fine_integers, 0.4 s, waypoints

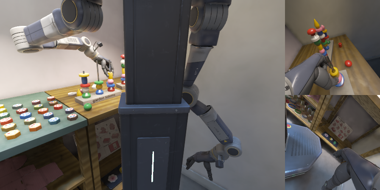R 104 -289 546, 0 0 -100, 65 76 0, 96, tips 15 -12 123, 21 106 124, 4 106 125, -13 107 122, -28 104 102. L 507 197 981, -21 -31 -93, -82 57 0, 16, tips 15 -23 124, 16 -64 125, 7 -45 62, -10 -42 56, -22 -42 51. Base. Camera -475 50 1172, 94 -7 -32, -7 -100 1
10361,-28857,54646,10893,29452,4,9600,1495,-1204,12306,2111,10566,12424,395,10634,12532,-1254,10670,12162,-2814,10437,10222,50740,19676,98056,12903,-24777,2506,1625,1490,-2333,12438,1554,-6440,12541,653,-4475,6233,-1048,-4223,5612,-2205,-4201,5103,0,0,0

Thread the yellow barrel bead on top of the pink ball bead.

10287,-28911,54638,10892,29448,0,9600,1492,-1200,12307,2112,10562,12425,393,10631,12533,-1256,10666,12164,-2815,10434,10224,50735,19661,98100,13001,-24766,2500,1734,1511,-2153,12443,1581,-6604,12539,651,-4427,6303,-980,-4156,5689,-2131,-4105,5156,-57,-36,0
